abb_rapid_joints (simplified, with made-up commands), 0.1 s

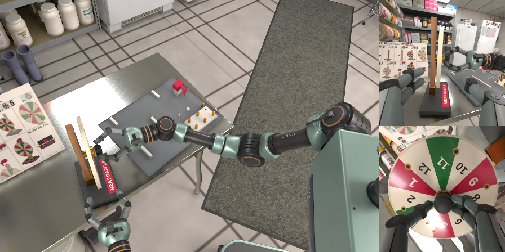R joints 31 5 63 89 -37 134, 773 -148 214, 82 57 0, -34 50 -80, 35, tips 0 -26 145, 12 27 147, -12 25 147. L joints 27 -4 71 78 -55 12, 695 16 216, 57 -82 -4, -82 -57 0, 69, tips 0 44 146, 12 -42 147, -12 -42 147. Torso joints 762. Base. Camera 438 333 1127, 6 -58 -81, -98 -20 8
T_ROB_R: MoveAbsJ [31.3,5.2,62.8,89.3,-37.4,133.7], v10, fine, tool0;
T_ROB_R: g_MoveTo 35.0;
T_ROB_R: Set_thumb [0.0,-26.1,144.9];
T_ROB_R: Set_index [11.5,26.6,146.7];
T_ROB_R: Set_middle [-11.5,25.4,146.6];
T_ROB_L: MoveAbsJ [27.1,-3.6,71.4,78.3,-55.1,11.9], v10, fine, tool0;
T_ROB_L: g_MoveTo 69.1;
T_ROB_L: Set_thumb [0.0,44.0,146.1];
T_ROB_L: Set_index [11.5,-42.2,146.9];
T_ROB_L: Set_middle [-11.5,-42.2,146.9];
Set_torso [762.4];
Set_base [0.0,0.0,0.0];

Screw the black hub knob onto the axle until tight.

T_ROB_R: MoveAbsJ [31.3,5.1,62.5,90.8,-37.5,103.5], v60, fine, tool0;
T_ROB_R: g_MoveTo 37.2;
T_ROB_R: Set_thumb [0.0,-26.9,144.9];
T_ROB_R: Set_index [11.5,27.1,146.6];
T_ROB_R: Set_middle [-11.5,27.4,146.6];
T_ROB_L: g_MoveTo 69.2;
T_ROB_L: Set_thumb [0.0,43.8,146.1];
T_ROB_L: Set_index [11.5,-42.6,146.9];
T_ROB_L: Set_middle [-11.5,-42.6,146.9];
